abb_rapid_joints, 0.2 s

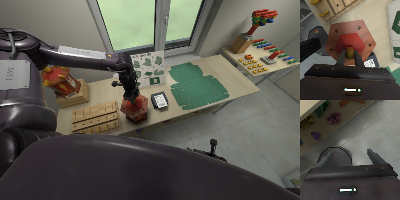R joints -60 5 10 132 -18 -52 17, 230 -260 88, 34 0 -94, 0 -100 0, 110. L joints 99 45 -118 111 -68 -1 61, 427 193 212, 0 0 -100, 100 -5 0, 27. Torso joints 784. Base. Camera 119 14 772, 51 11 -85, 22 -98 0
T_ROB_R: MoveAbsJ [-59.7,4.8,10.1,132.4,-17.7,-51.5,17.3], vmax, fine, tool0;
T_ROB_R: g_MoveTo 110.0;
T_ROB_L: MoveAbsJ [99.3,44.8,-117.5,110.6,-68.1,-1.0,61.2], vmax, fine, tool0;
T_ROB_L: g_MoveTo 27.0;
Set_torso [783.7];
Set_base [0.0,0.0,0.0];

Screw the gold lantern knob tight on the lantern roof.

T_ROB_R: MoveAbsJ [-59.5,4.9,9.9,132.0,-17.3,-51.3,17.0], vmax, fine, tool0;
T_ROB_L: MoveAbsJ [101.3,43.6,-120.8,110.6,-65.8,-0.1,35.5], vmax, fine, tool0;
T_ROB_L: g_MoveTo 0.0;
Set_torso [786.1];
Set_base [-0.2,-0.1,0.0];
